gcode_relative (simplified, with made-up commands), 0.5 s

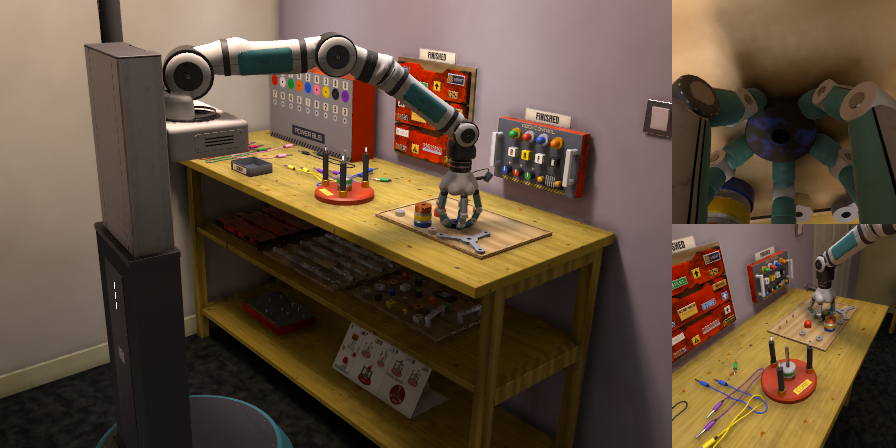R 718 -253 22, 0 0 -100, -86 -51 0, 41, tips 0 -33 146, 28 -10 147, 16 21 146, -15 20 146, -29 -9 147. Base. Camera -574 -1649 704, 51 79 -35, 84 -54 1

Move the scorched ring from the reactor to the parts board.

G91 G1 X0.3 Y0.2 Z0.3 A0.0 B0.0 C0.0 S44.4
M100 (thumb) 0.0 -11.0 3.5
M100 (index) 15.0 -2.6 5.1
M100 (middle) 8.8 12.8 6.3
M100 (ring) -7.0 8.0 4.1
M100 (little) -13.9 -2.9 4.9
